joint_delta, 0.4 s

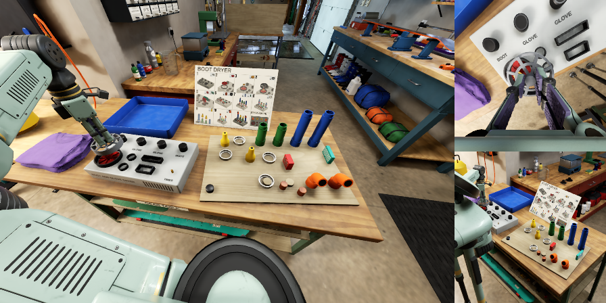R joints -92 112 87 67 70 102 55, 559 496 180, 0 -1 -100, -54 -84 1, 20. Torso joints 607. Base. Camera 235 12 518, 69 11 -72, 16 -99 0

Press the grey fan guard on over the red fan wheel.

R525473530427531484526493 B500500500
